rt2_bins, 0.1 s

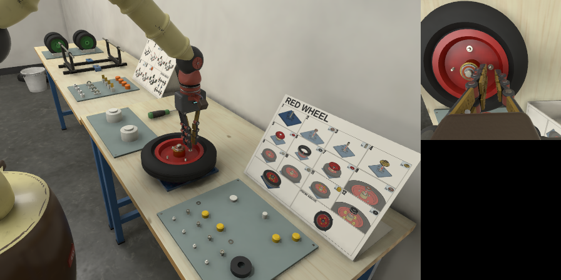R 573 277 92, 0 0 -100, 92 39 0, 16. Base. Camera 461 -579 612, 18 84 -52, 98 -19 3

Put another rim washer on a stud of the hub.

0 129 120 135 129 128 122 238 128 128 128
